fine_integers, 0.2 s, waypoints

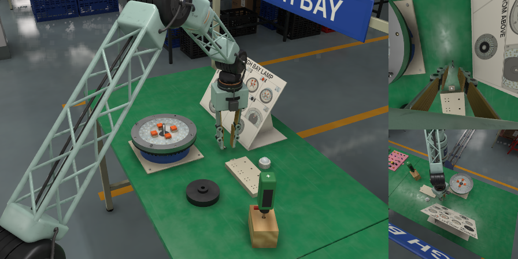R 495 -753 43, 0 0 -100, -22 -98 0, 34. Camera -592 -102 913, 76 -36 -54, -43 -90 -1
49485,-75295,4297,-31214,3417,-23,3354

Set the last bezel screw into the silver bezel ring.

49379,-75242,3933,-31346,1818,-19,1755
